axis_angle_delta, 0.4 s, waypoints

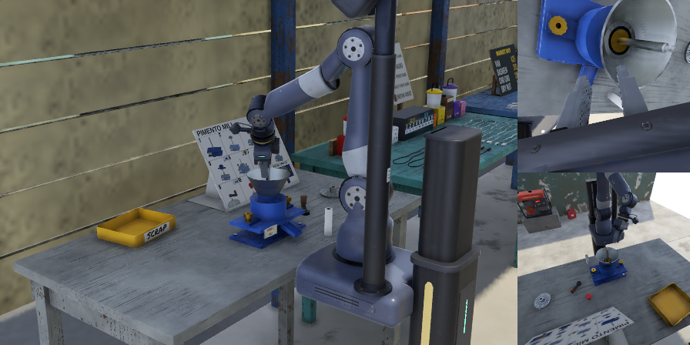R 426 -40 238, 27 -41 -87, 50 -72 49, 30. Base. Camera -799 1441 817, 62 -73 -29, -77 -64 -1

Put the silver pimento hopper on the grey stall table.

position: 1.9 -2.9 -6.2; rotation: 0.49 -0.42 0.77 0.6
base: 0.0 0.0 0.0
